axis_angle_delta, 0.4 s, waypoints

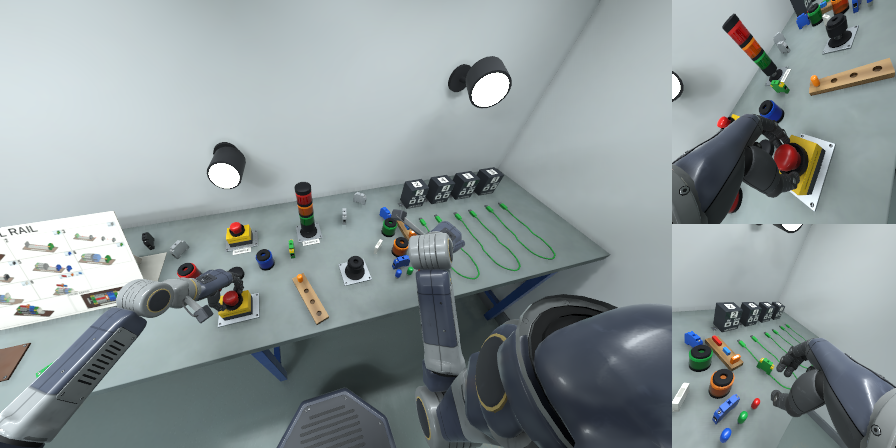R 424 -380 1012, 31 -15 -94, 36 -90 26, 28, tips 15 26 124, 24 68 125, 7 69 125, -10 40 66, -21 39 59. L 466 208 889, -1 0 -100, -77 63 0, 44, tips 15 -17 124, 24 -76 125, 6 -76 126, -10 -40 66, -21 -39 60. Base. Camera 110 -19 1517, 66 -17 -73, -25 -97 0

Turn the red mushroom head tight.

right position: 0.0 0.0 0.0; gripper: 2.7; thumb: 0.0 0.0 0.0; index: 0.0 0.0 -0.1; middle: 0.0 0.0 0.0; ring: 0.0 0.0 0.0; little: 0.0 0.0 0.0
left position: 0.1 -0.1 0.1; rotation: 0.00 0.00 1.00 44.5; gripper: 4.4; thumb: 0.0 0.0 0.0; index: 0.0 0.0 0.0; middle: 0.0 0.0 0.0; ring: 0.0 0.0 0.0; little: 0.1 0.0 0.0
base: 0.0 0.0 0.0
